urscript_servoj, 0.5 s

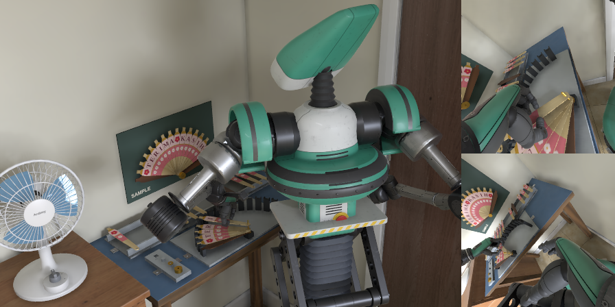R joints -55 24 5 134 80 -49 25, 180 -85 108, -17 96 -23, 85 2 -53, 96, tips 15 -12 123, 21 106 124, 4 106 125, -13 107 122, -28 104 102. L joints -37 53 -1 132 34 -44 3, 293 231 47, 1 3 -100, -85 53 1, 9, tips 18 -29 107, 18 -62 109, 6 -44 68, -10 -41 61, -21 -40 55. Torso joints 337. Base. Camera -1208 464 1015, 89 -15 -42, -19 -98 -6
servoj([-0.9628, 0.4116, 0.0831, 2.3347, 1.3929, -0.8544, 0.4436]) # right
rq_move(0) # right
set_thumb([0.015, -0.012, 0.123]) # right
set_index([0.021, 0.106, 0.124]) # right
set_middle([0.004, 0.106, 0.125]) # right
set_ring([-0.013, 0.107, 0.122]) # right
set_little([-0.028, 0.104, 0.102]) # right
servoj([-0.6457, 0.9257, -0.0166, 2.3107, 0.5922, -0.7691, 0.0542]) # left
rq_move(231) # left
set_thumb([0.018, -0.029, 0.107]) # left
set_index([0.018, -0.062, 0.109]) # left
set_middle([0.006, -0.044, 0.068]) # left
set_ring([-0.010, -0.041, 0.061]) # left
set_little([-0.021, -0.040, 0.055]) # left
set_torso([0.337])
set_base([0.000, 0.000, 0.0000])

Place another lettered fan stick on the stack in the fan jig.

servoj([-0.6250, 0.9115, -0.0556, 2.2668, 0.5841, -0.7381, 0.0385]) # left
rq_move(229) # left
set_thumb([0.018, -0.028, 0.107]) # left
set_index([0.018, -0.063, 0.109]) # left
